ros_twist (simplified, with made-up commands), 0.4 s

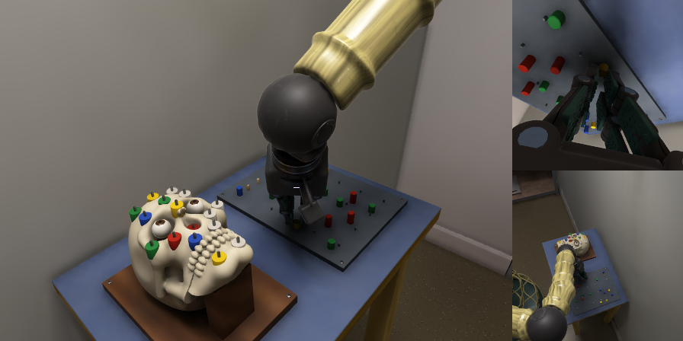R 600 -62 37, 32 -28 -91, 67 74 0, 10. Camera 240 244 414, 71 -46 -54, -57 -82 -5

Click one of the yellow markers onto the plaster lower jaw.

twist: {linear: {x: -0.035, y: 0.070, z: 0.160}, angular: {x: 0.00, y: 0.00, z: 0.00}}
gripper: {position: 0.000}
